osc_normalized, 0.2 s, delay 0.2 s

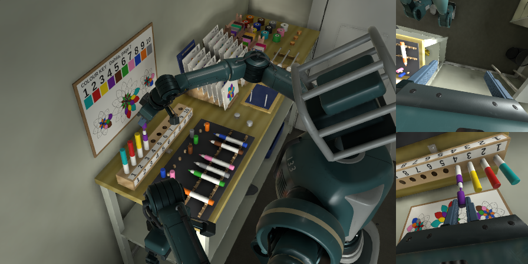R 646 -57 185, 51 0 -86, 0 100 0, 17. L 295 342 259, 0 0 -100, 0 100 0, 110. Base. Camera 61 661 1022, 33 -63 -70, -88 -47 0

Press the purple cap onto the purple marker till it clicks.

[0.000, 0.006, -0.074, 0.000, 0.000, 0.000, 1.00, 0.000, 0.000, 0.000, 0.000, 0.000, 0.000, -1.00, 0.000, 0.000, 0.000]
